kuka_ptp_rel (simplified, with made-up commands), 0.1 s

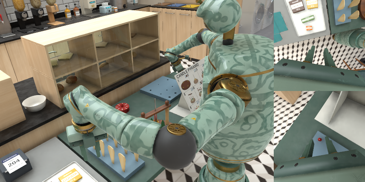R joints 85 78 -117 64 -121 98 -59, 263 -675 102, -48 -15 -86, -30 95 0, 38. L joints 118 70 -107 98 134 -107 7, 460 405 323, 5 -7 -100, -82 -58 0, 30. Torso joints 368. Base. Camera 129 901 853, 27 -84 -48, -96 -27 -7

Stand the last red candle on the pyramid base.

R: PTP_REL {A1 -0.86, A2 -0.59, A3 -0.65, A4 -0.98, A5 1.79, A6 -2.22, A7 0.71}
L: PTP_REL {A1 0.15, A2 -0.01, A3 0.01, A4 -0.01, A5 0.14, A6 -0.16, A7 0.08}
SET_torso({t1 -0.9})
